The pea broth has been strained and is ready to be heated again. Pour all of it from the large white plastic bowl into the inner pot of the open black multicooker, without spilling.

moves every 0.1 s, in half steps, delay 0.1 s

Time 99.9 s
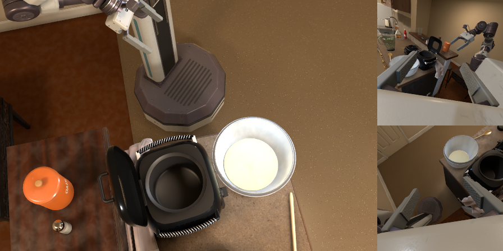C570 R465762414565573481476496403104e366747437 L544746474443507418418499557104e590788573

hold
hold
hold
R508508491500496498500
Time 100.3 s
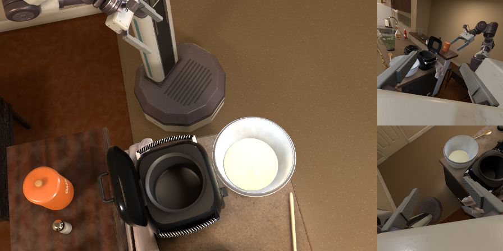C570 R465762414565573481476496403104e366747437 L544746474443507418418499557104e590788573

R518518477503492494500
R531528461506488491500
R539536450508486489500
R549544441506484489500
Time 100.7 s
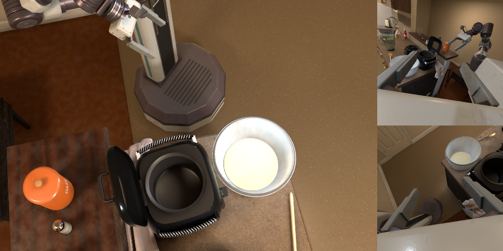C570 R469766409569571487482500402104e369753426 L544746474443507418418499557104e590788573

R555548440504484489500
R565552442502484488500 L497498504
R571556443500484488500
R578562446496484487500
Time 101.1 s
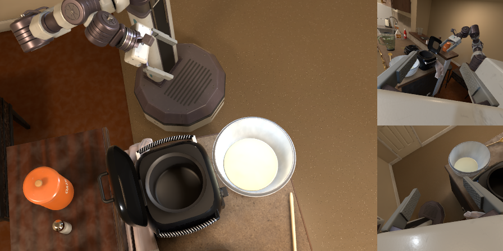C570 R481776396575566498494504400104e376760414 L544746473443507418418499557104e590788573

R581562451492486488500
R586564458490490490500
R587566464487492494460
R590570473483492495460
